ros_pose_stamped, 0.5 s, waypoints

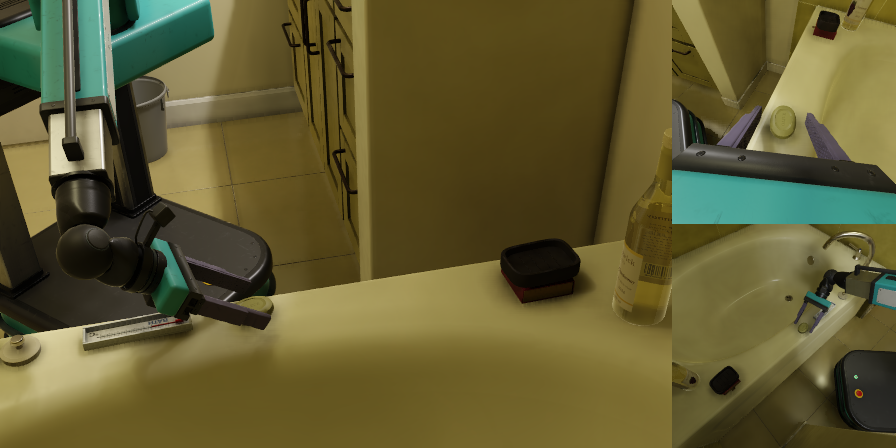R 563 -222 26, 42 66 -62, 84 -54 0, 82. Camera 1225 -916 814, -48 67 -57, 83 56 -4
pose: {position: {x: 0.5628, y: -0.2221, z: 0.0258}, orientation: {x: -0.789, y: -0.432, z: -0.384, w: 0.211}}
gripper: {position: 0.0815}

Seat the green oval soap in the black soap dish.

pose: {position: {x: 0.5627, y: -0.2221, z: 0.0260}, orientation: {x: -0.789, y: -0.432, z: -0.383, w: 0.211}}
gripper: {position: 0.0435}
